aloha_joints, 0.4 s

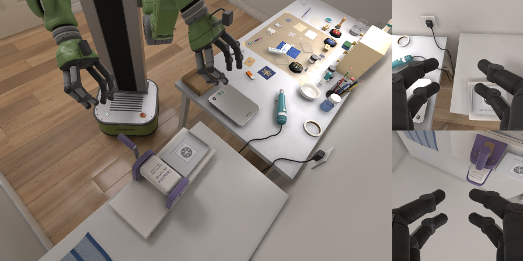R joints -29 13 53 64 155 91 29, 664 130 315, 70 42 -58, -70 57 -44, 30, tips 18 -23 147, 18 23 147, -18 23 147, -18 -23 147. L joints 15 37 27 88 92 144 -136, 610 463 390, 40 60 -69, 77 -63 -10, 50, tips 18 33 146, 18 -33 147, -18 -33 147, -18 32 147. Torso joints 682. Camera 1012 312 771, -50 14 -86, 4 99 14
[0.258, 0.641, 0.477, 1.541, 1.604, 2.516, -2.375, 0.39, 0.018, 0.033, 0.146, 0.018, -0.033, 0.147, -0.018, -0.033, 0.147, -0.018, 0.032, 0.147, -0.501, 0.229, 0.931, 1.124, 2.701, 1.584, 0.510, 0.24, 0.018, -0.023, 0.147, 0.018, 0.023, 0.147, -0.018, 0.023, 0.147, -0.018, -0.023, 0.147, 0.682]

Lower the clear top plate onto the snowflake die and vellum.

[0.258, 0.648, 0.490, 1.531, 1.587, 2.536, -2.396, 0.40, 0.018, 0.033, 0.147, 0.018, -0.033, 0.147, -0.018, -0.033, 0.147, -0.018, 0.033, 0.147, -0.501, 0.238, 0.934, 1.124, 2.694, 1.600, 0.504, 0.24, 0.018, -0.023, 0.147, 0.018, 0.023, 0.146, -0.018, 0.023, 0.146, -0.018, -0.023, 0.146, 0.637]
